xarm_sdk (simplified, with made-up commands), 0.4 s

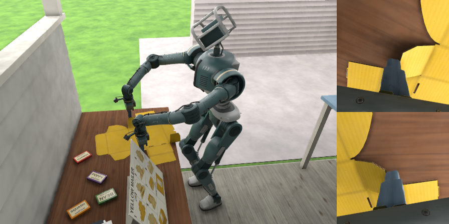R 560 -178 832, 1 0 -100, 1 -100 0, 0. L 556 199 831, -1 2 -100, 1 -100 -2, 0. Base. Camera 741 1298 1839, -25 -79 -56, -95 30 0
right.set_servo_cartesian([560.1, -178.0, 831.8, 179.9, -0.4, 0.4])
right.set_gripper_position(0)
left.set_servo_cartesian([555.6, 198.8, 831.1, -178.6, 0.8, 0.5])
left.set_gripper_position(0)
base.move(0.0, 0.0, 0.0)

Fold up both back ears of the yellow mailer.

right.set_servo_cartesian([560.1, -192.9, 815.3, 187.7, -0.3, 0.4])
left.set_servo_cartesian([554.9, 213.2, 814.5, -186.4, 0.9, 0.3])
left.set_gripper_position(2)
